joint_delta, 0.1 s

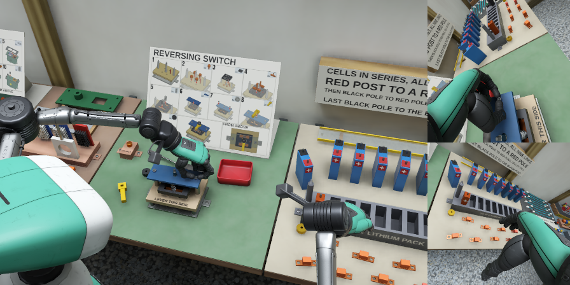R joints 73 65 -39 109 -114 89 -147, 535 -308 1069, 0 0 -100, 100 0 0, 96, tips 15 -12 123, 21 106 124, 4 106 125, -13 107 122, -28 104 102. L joints 112 54 -105 105 95 -47 3, 532 122 950, -1 0 -100, -67 74 1, 0, tips 17 -35 106, 19 -56 108, 7 -43 66, -10 -41 60, -21 -40 54. Torso joints 226. Base. Camera -41 -550 1926, 50 52 -69, 68 -73 -5

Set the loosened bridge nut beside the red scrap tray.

R501500501500500501500500 L525492479572281448897500t501498499i501504498m500500500r500500500l500500500 T499 B500500500
